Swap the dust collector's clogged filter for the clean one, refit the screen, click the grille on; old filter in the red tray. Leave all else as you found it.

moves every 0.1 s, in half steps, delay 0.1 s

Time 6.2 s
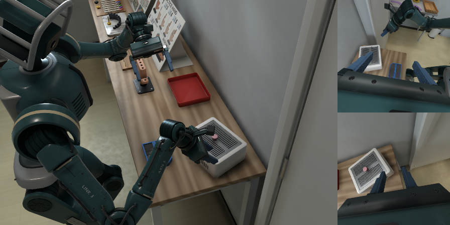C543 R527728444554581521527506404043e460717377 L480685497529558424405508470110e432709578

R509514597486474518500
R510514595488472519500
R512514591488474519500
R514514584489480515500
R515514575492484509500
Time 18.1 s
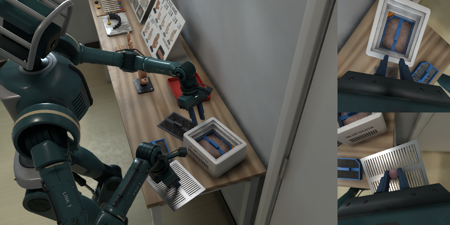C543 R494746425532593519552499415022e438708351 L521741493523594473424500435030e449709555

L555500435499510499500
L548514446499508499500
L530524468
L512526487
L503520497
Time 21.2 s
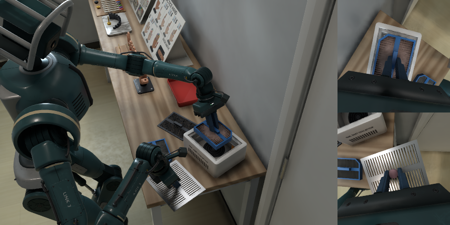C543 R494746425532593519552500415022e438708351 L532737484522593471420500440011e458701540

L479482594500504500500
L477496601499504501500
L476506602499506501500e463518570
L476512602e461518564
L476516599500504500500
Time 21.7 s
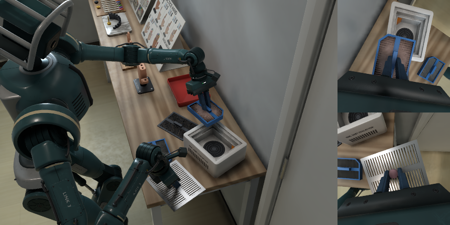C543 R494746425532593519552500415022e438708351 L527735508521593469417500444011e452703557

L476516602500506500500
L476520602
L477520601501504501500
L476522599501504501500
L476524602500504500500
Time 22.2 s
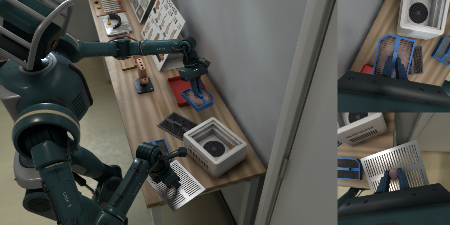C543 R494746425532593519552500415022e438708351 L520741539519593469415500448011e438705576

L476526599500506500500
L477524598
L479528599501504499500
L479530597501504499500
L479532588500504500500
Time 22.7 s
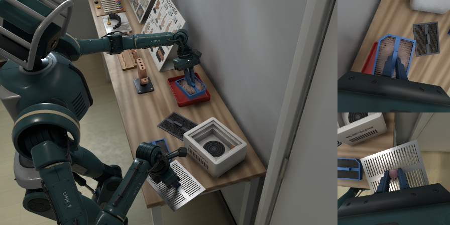C543 R494746425532593519552500415022e438708351 L514749566518593468413501451011e429704584

L482532573
L487530549
L493524528
L497514511
hold
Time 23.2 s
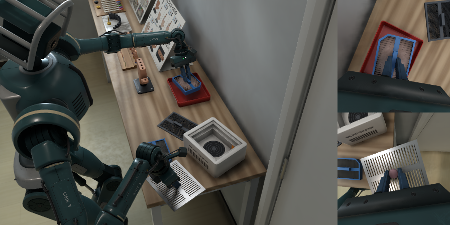C543 R494746425532593519552500415022e438708351 L511756578518593467412500452011e427705585

hold
hold
L504508499501500501500
L507514499
L506512498
L501510501
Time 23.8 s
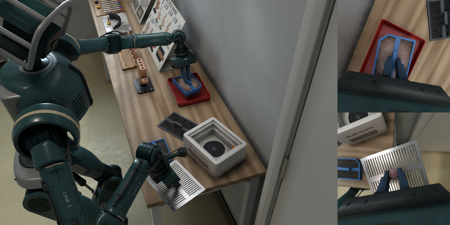C543 R494746425532593519552500415022e438708351 L512758578517593468412500452011e428705584

L500522500
L500532500
L500532500
L500524500
L499514501
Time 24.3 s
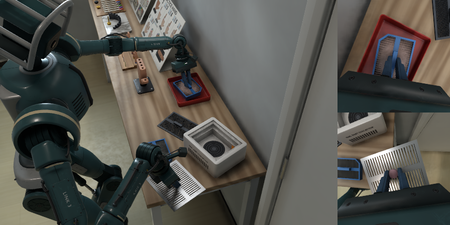C543 R494746425532593519552500415022e438708351 L512764578517593468412500452011e429707582

L499506501500500500519
L500502500
hold
hold
hold
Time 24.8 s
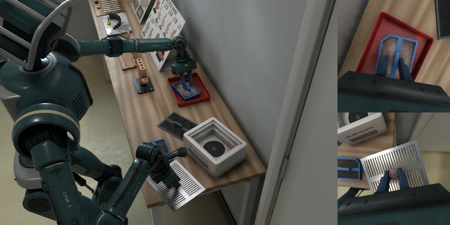C543 R494746425532593519552500415022e438708351 L512765578517593468412500452030e429707582

hold
hold
L499482499
L496462493e494498508
L491450468500502500500
L480454438
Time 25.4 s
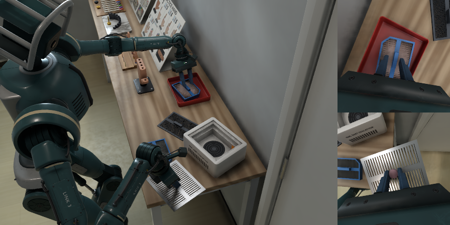C543 R494746425532593519552500415022e438708351 L511759575517593468412500453030e427707584

L472464415500504500500
L466476402500506500500
L464484396499508501500
L464488396499508501500
L464492393499508501500
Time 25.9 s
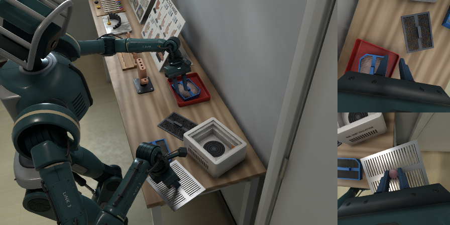C543 R494746425532593519552500415022e438708351 L502752549515593468409500458030e421710586

L464494396499508501500
L462496394499508501500
L464496396500506500500
L465498395500506500500
L464500396499508501500
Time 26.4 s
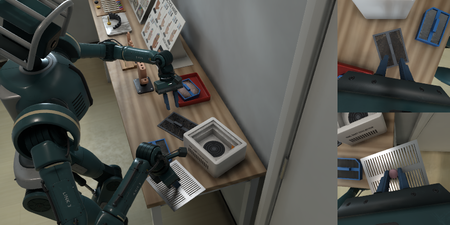C543 R494746425532593519552500415022e438708351 L492751523513594467407500463030e422713583

L462500394499508501500
L464502396500508500500
L464504396499508499500e527530449
L465506397499506499500
L467510406500506500500
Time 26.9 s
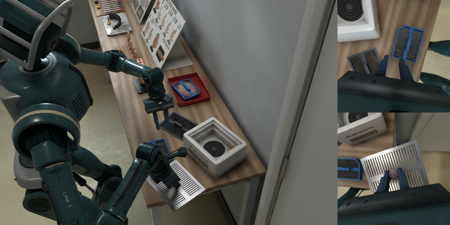C543 R494746425532593519552500415022e438708351 L481752492511593466405501470030e431721568

L469516417
L478520442499502501500
L488520468
L495512486
hold
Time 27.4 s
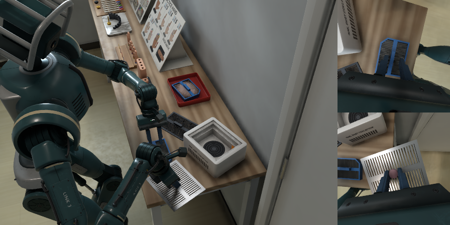C543 R494746425532593519552500415022e438708351 L476756478510593466404500472030e434726560

L500500500
hold
L501502501
L503512503
L502522506
L502530506
L500534503
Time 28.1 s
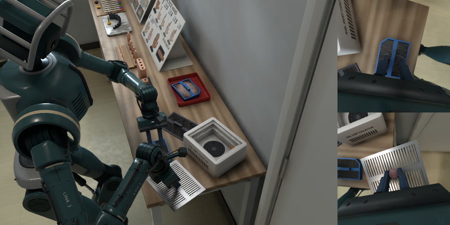C543 R494746425532593519552500415022e438708351 L476760479510593466404500472030e432727560

L499532501
L500526500500498500470
L500516500
L500508500
hold
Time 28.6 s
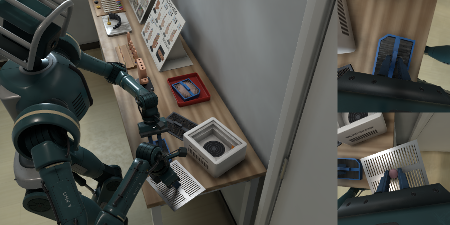C543 R494746425532593519552500415022e438708351 L476766479510593465404500471012e430728560

hold
L500484500
L501462501
L507434499500496500500
L510414499500492500500
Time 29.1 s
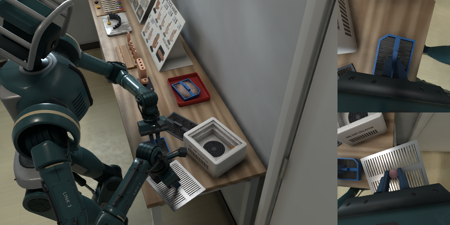C543 R494746425532593519552500415022e438708351 L476761479510593466404500471011e433726560

L520408498500488500500e535474485
L535412501500486500500e540472478
L557430500500486500500
L575448500500486500500
L591472500500486500500
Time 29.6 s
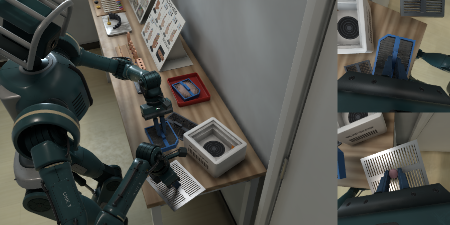C543 R494746425532593519552500415022e438708351 L487739479514593467409500459011e444717555

L598490501499486499500
L600498502500486497500
L600500502500486497500
L600502502500486497500
L599506503500486497500
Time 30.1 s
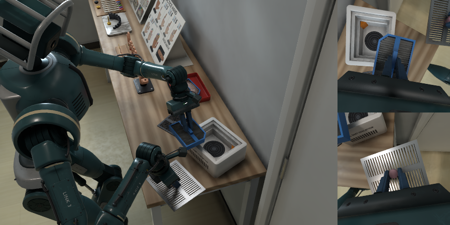C543 R494746425532593519552500415022e438708351 L513736479518593469415499448011e454708545

L591512502500488497500
L574518501500490497500
L549524501
L525524501
L510514502
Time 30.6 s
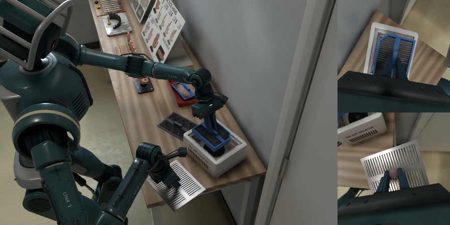C543 R494746425532593519552500415022e438708351 L532740478521593471419499441011e458702535

L501506501500498500500
hold
L500500500
L500502500
L500512500
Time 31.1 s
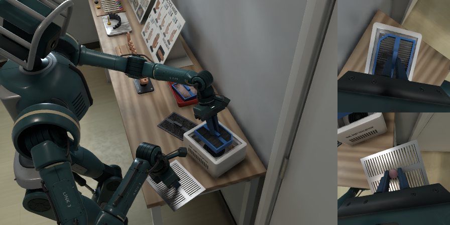C543 R494746425532593519552500415022e438708351 L533742479521593471420500440011e458702535

L500526500
L500534500
L500536500e494518490
L500532500
L500530500
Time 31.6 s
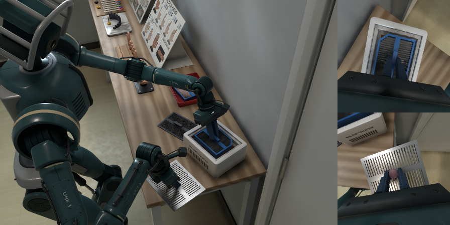C543 R494746425532593519552500415022e438708351 L533750479521593471420500440011e457706533

R500500500 L497530500
L500530500
L500528500
L499522499
L499514501
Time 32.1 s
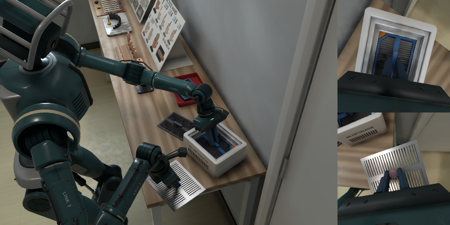C543 R494746425532593519552500415022e438708351 L533758478521593471420500440011e456709532

L501508501500500500519
L501502501
hold
hold
hold
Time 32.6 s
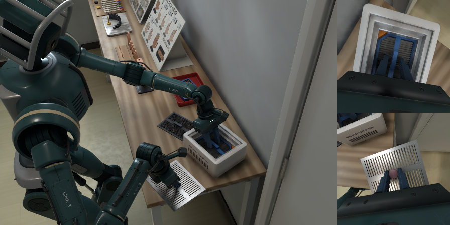C543 R494746425532593519552500415022e438708351 L533759479521593471420499440030e456709531

L500478500
L500456500
L499434501
L493426507501498501500
L477434528501494501500
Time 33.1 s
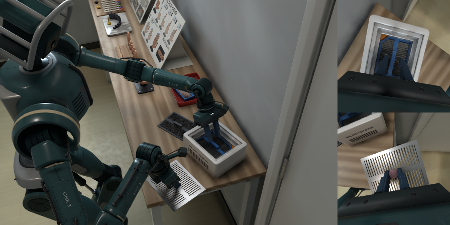C543 R494746425532593519552500415022e438708351 L533746479522593471420500440030e457705535

L459458550501492501500
L442486567501490501500e463536579
L432510577501488501500
L427530581500486503500
L429538579500488503500
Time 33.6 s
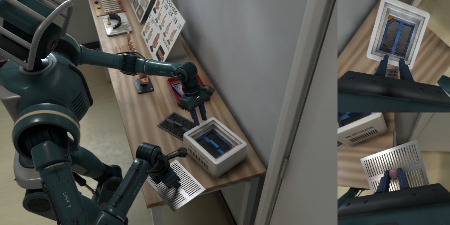C543 R494746425532593519552500415022e438708351 L517743498524594475427500432030e447713556

L430544578503488503500
L432548577503488503500
L439550567500490503500
L450550558500490503500
L467544538501494501500
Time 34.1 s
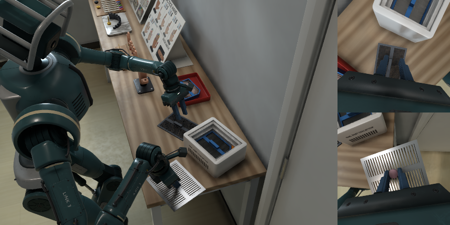C543 R494746425532593519552500415022e438708351 L502754516525594478434500425030e431719572

L482534519
L493520507
hold
hold
hold
L500512500500498500500
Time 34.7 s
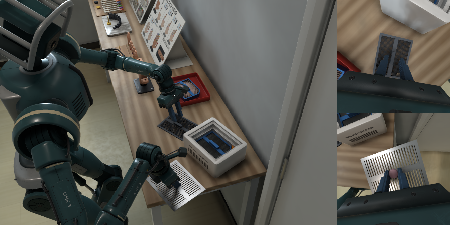C543 R494746425532593519552500415022e438708351 L498760520525594479435500424030e424720576

L501524501499498499500
L499532501
L499532501
L500530500e492514491
L500526500500500500470
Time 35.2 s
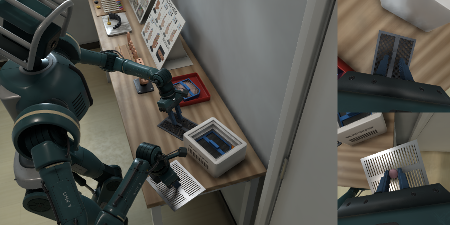C543 R494746425532593519552500415022e438708351 L498767520526594479436500423030e422723574

L500516500
L500508500
hold
hold
hold
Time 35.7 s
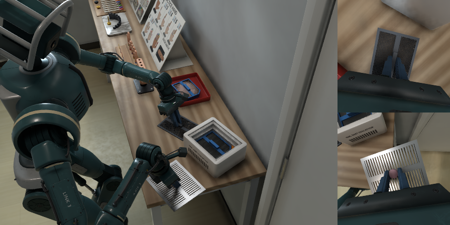C543 R494746425532593519552500415022e438708351 L498770520526594479436500423011e422724574

hold
hold
L500482500
L501458499
L503428497500504500500
L504406496499506501500
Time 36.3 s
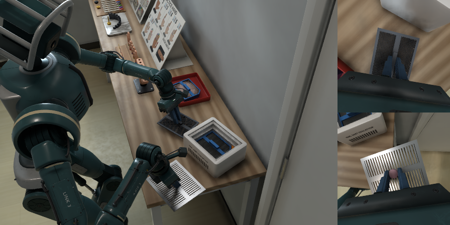C543 R494746425532593519552500415022e438708351 L498764520526594478436500423011e423723575

L508402491499508501500
L514410485500508500500
L524432473500508500500
L533462462500508500500
L547484445500508500500
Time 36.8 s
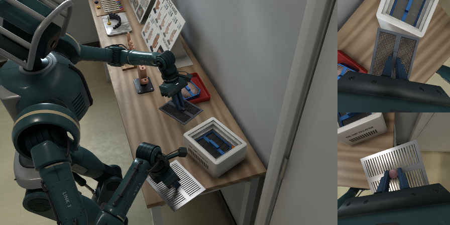C543 R494746425532593519552500415022e438708351 L503741514523594476429500429011e435714572

L561494430500508500500
L567498422501510499500
L568500420500510497500
L568500420499510499500
L568504423499508499500
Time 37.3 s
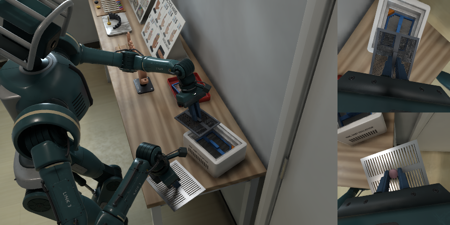C543 R494746425532593519552500415022e438708351 L519740495521594474424499435011e449710556

L562512429500508497500
L553518439500506497500
L536522460501504499500
L520524480
L509516495
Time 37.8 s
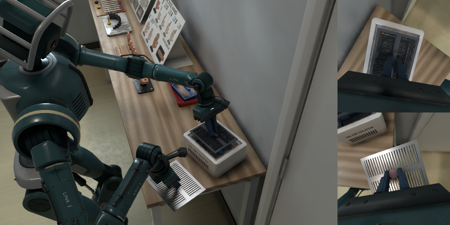C543 R494746425532593519552500415022e438708351 L532744479519594474420500440011e458702534

L501506499
hold
L500500500
L500502500
L500512500
L500522500
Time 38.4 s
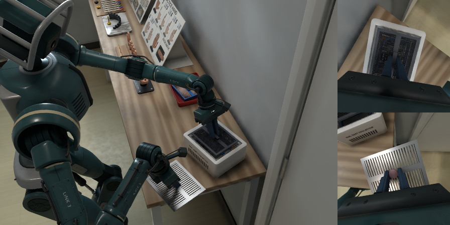C543 R494746425532593519552500415022e438708351 L533747478520594474420500440011e458703533

L501526501e492516494
L501526501
L500526500
L500520500
L499514501
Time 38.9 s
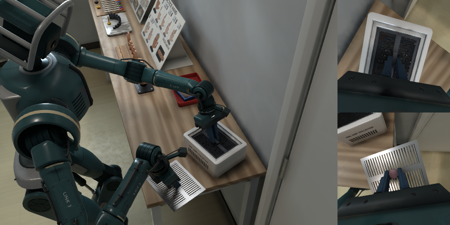C543 R494746425532593519552500415022e438708351 L533754479520594473420500440011e457706531

L500508500499500499519
L500502500
hold
hold
hold
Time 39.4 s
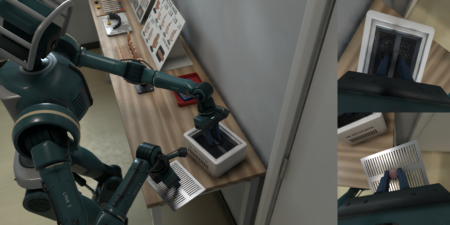C543 R494746425532593519552500415022e438708351 L533754478521594473420500440030e457707531

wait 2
R508492512 L500480500
R520486528 L497456503
R535486549 L482438513
R547488568 L464436526
R555490580 L441444542
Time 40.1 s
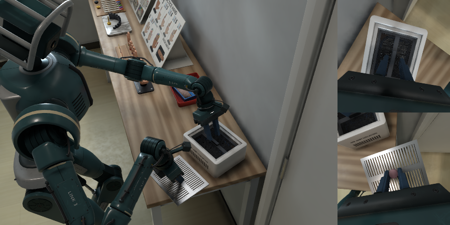C543 R500744433532593519552500415022e449715362 L530744480521594473420500440030e457705538

R556492581500500500500 L422458554
R556494581 L412470560e457528584
R556496581500500500500 L410480561e450528579
R556498581 L409486563e445524576
R558500580 L410486561
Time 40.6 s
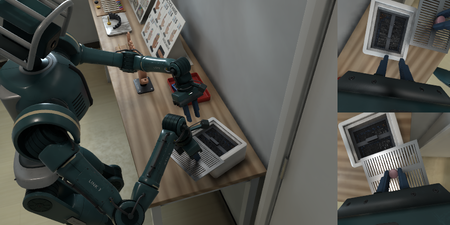C543 R516742455531593518552499415022e465718386 L509735496522594473420501440030e444712561

R556502578e536494586 L417486558
R556506578503500500500 L425490551
R550512571 L444494539
R542516559 L463494525
R528520537 L481498512
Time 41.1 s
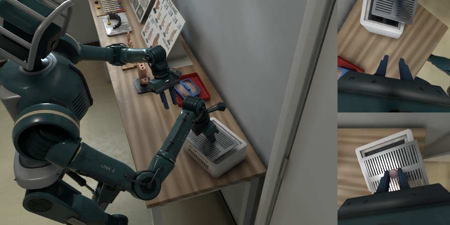C543 R530744476530593519552500415022e474715408 L490732510521594473420501440030e432713575

R514520519 L493500504500500503500
R507514507
R501506501500500500500 L501500499
hold
hold
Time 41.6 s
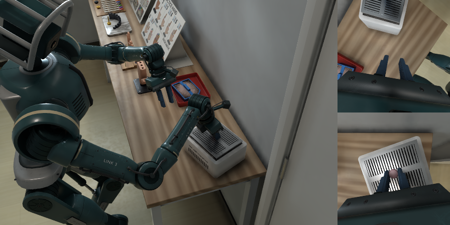C543 R533748480531593519552500415022e474715410 L488732510520594473420500440030e432713576

hold
R500502500
R499506501
R499510501
R500512500
R500510500
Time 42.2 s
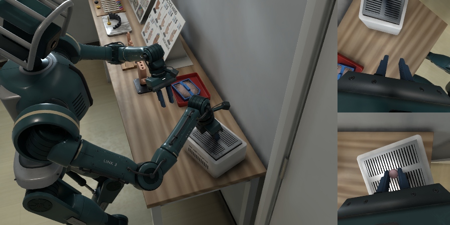C543 R533750480531593519552500415022e473715410 L488732510520594473420500440030e432713576

R500510500
R500510500
R500512500
R499512499
R499516499
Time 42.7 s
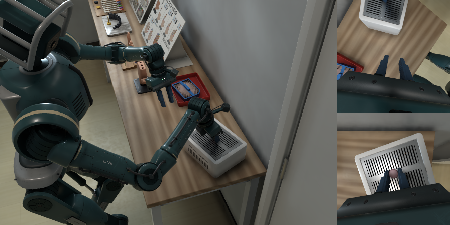C543 R533751480531593519552500415022e473716410 L488732510520594473420500440030e432713576

R499522499
R499526499
R499532499
R499536499
R499540499
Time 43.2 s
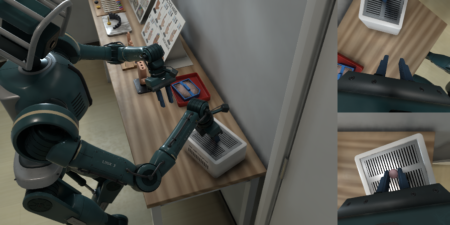C543 R533752480533592520552500415022e472716410 L488732510520594473420500440030e432713576

R499544499
R503504500499500501500
R500504500498500504500
hold
hold
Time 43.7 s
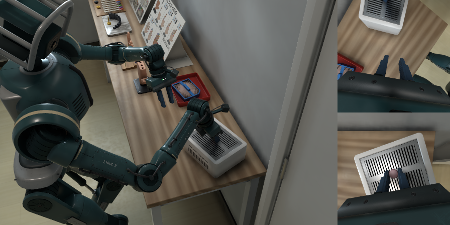C543 R533752480532593519552500415022e473716410 L488732510520594473420500440030e432713576

hold
hold
R499500501499500501500
R499496501
R499494501
hold
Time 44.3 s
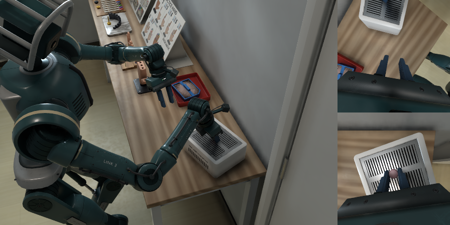C543 R533752480531593519552500415022e473716410 L488732510520594473420500440030e432713576

hold
R500498500
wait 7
R500500500500500500521
R500498500
R499496501
hold
